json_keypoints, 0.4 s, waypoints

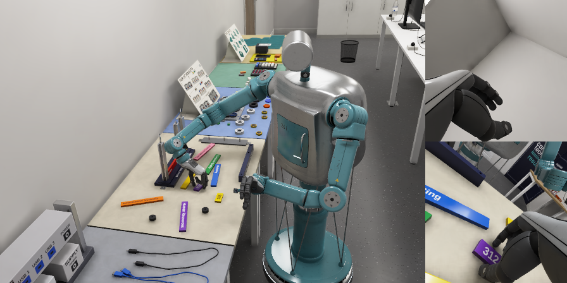R 499 -208 15, 0 1 -100, -51 86 1, 24, tips 16 20 125, 15 73 125, 6 44 75. L 542 236 221, 70 70 -17, -13 -12 -98, 32, tips 14 -23 125, 21 -70 125, 4 -70 125. Base. Camera 1105 1110 1005, -41 -78 -47, -87 49 -6
{"right": {"points": [499.4, -209.5, 134.9, 510.5, -227.1, 14.7, 488.3, -189.6, 15.1], "thumb": [15.9, 20.0, 124.5], "index": [15.3, 73.2, 125.0], "middle": [6.3, 43.9, 74.7]}, "left": {"points": [458.1, 152.2, 241.6, 538.1, 232.9, 195.2, 544.9, 238.9, 246.2], "thumb": [14.4, -23.3, 124.7], "index": [21.5, -69.9, 125.2], "middle": [4.5, -70.4, 124.9]}, "base": [0.0, 0.0, 0.000]}

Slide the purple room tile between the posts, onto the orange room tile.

{"right": {"points": [499.5, -209.9, 133.3, 508.5, -223.9, 13.1, 490.1, -193.0, 13.5], "thumb": [14.9, 24.9, 124.4], "index": [15.4, 68.2, 125.5], "middle": [5.5, 43.9, 74.3]}, "left": {"points": [458.5, 151.9, 241.4, 538.5, 232.6, 194.8, 545.3, 238.6, 246.1], "thumb": [14.5, -23.2, 124.7], "index": [21.4, -69.9, 125.2], "middle": [4.5, -70.5, 124.9]}, "base": [0.0, -0.1, 0.000]}
